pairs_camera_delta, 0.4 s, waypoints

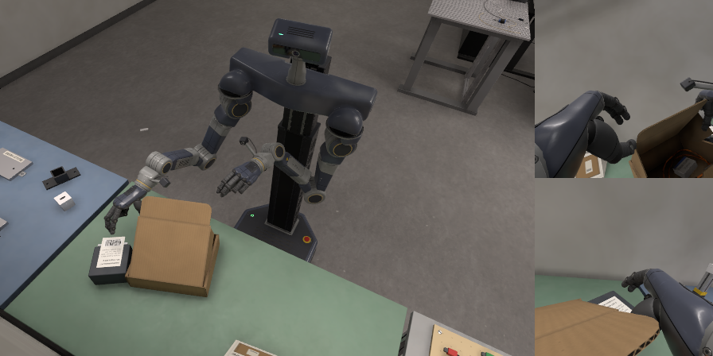R -469 163 1145, -11 96 25, -72 9 -68, 89, tips 23 -7 124, 24 98 126, 7 97 125, -10 40 66, -22 39 59. L -144 46 1134, -66 75 7, 15 4 99, 33, tips 15 -23 124, 24 -71 125, 6 -72 125, -10 -41 66, -21 -39 59. Base. Camera 1174, 7 -64 -76

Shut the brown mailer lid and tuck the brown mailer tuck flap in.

R: position x=-21 y=+25 z=-12 rotation rx=+11.1 ry=-25.1 rz=-12.8 grip=-15 thumb thumb_x=-11 thumb_y=+6 thumb_z=+1 index index_x=+0 index_y=+0 index_z=+0 middle middle_x=+0 middle_y=+0 middle_z=+0 ring ring_x=+0 ring_y=+0 ring_z=+0 little little_x=+0 little_y=+0 little_z=-1 | L: position x=-9 y=-8 z=-8 rotation rx=-2.7 ry=+3.5 rz=+0.6 grip=+1 thumb thumb_x=+0 thumb_y=+0 thumb_z=+0 index index_x=-1 index_y=-1 index_z=+0 middle middle_x=+0 middle_y=+0 middle_z=+0 ring ring_x=+0 ring_y=+0 ring_z=-1 little little_x=+0 little_y=+0 little_z=-1 | base forward=+0 left=+0 turn_left=+0.0
